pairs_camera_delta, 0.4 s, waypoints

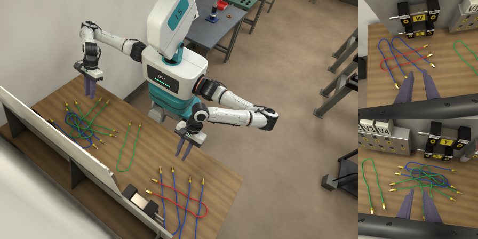R -489 -134 1078, -29 76 58, -83 -50 25, 26. L 8 169 925, -29 76 58, -83 -50 26, 26. Base. Camera 1095, 9 -57 -82

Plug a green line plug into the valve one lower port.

R: position x=+1 y=+2 z=+26 rotation rx=+2.7 ry=-14.7 rz=-21.2 grip=-1 | L: position x=+0 y=+0 z=+0
